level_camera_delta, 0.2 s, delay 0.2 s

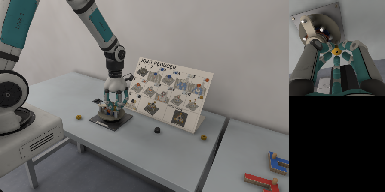R -109 461 834, 0 100 0, -13 0 -99, 26, tips 0 -22 146, 20 -7 146, 12 17 146, -12 16 146, -20 -6 145. Base. Camera 565, 2 43 90, 100 -5 0

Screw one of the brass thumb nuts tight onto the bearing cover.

R500500501500406501507t500496501i505499500m502502500r497503500l497499501 B500500500
